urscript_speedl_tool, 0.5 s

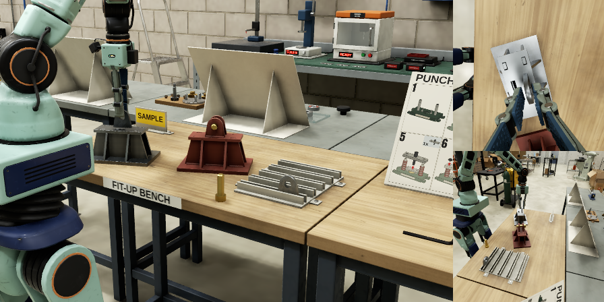R -293 329 1474, 0 100 0, 19 0 98, 18. Base. Camera 470, 0 29 96, 100 -1 0

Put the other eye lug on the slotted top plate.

speedl(in_tool([-0.103, -0.052, -0.106, -0.01, 0.00, 0.08]), a=5)
rq_move(222)
set_base([0.000, 0.000, 0.000])
